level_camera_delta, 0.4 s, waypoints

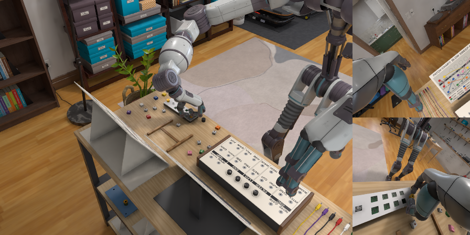R 62 912 1042, 0 100 -2, 100 0 1, 6, tips 24 39 133, 27 77 136, 9 54 93. L 262 453 369, 0 100 0, 86 0 52, 119, tips 22 14 152, 30 -130 154, 6 -130 154. Base. Camera 936, -1 66 75, 100 1 0

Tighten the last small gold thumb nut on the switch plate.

R502499500503454500501t500500500i500499500m500500500 L500500501 B500501500
